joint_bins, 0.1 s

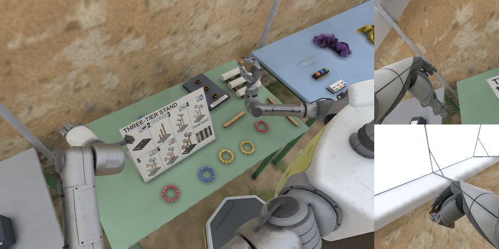R joints 0 42 -32 111 64 79 3, 533 -359 328, 80 23 56, -26 -71 66, 11, tips 16 36 134, 25 62 136, 6 62 135, -11 61 131. L joints 45 82 -33 105 -125 51 -137, 681 380 377, 37 0 -93, -93 0 -37, 104, tips 9 10 133, 25 -112 135, 6 -113 135, -11 -113 131. Torso joints 838. Base. Camera 217 466 1038, 33 -45 -83, -77 -64 4

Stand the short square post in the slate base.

128 123 130 131 141 126 120 0 128 128 128 128 128 128 128 128 128 128 128 128 128 128 128 128 128 128 128 255 128 128 128 128 128 128 128 128 128 128 128 128 128 128 128 128
